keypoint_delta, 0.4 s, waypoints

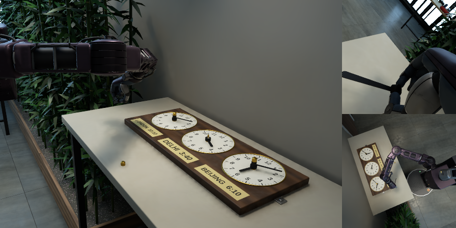R -177 376 1083, -10 100 2, -78 -9 62, 4, tips 15 26 90, 15 48 92, 5 36 58, -8 35 51, -18 34 46. Base. Camera 474, 1 36 93, 100 -3 0

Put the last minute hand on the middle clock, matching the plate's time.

R563500478506497473527504478t499502499i500497499m500500500r500500500l500500500
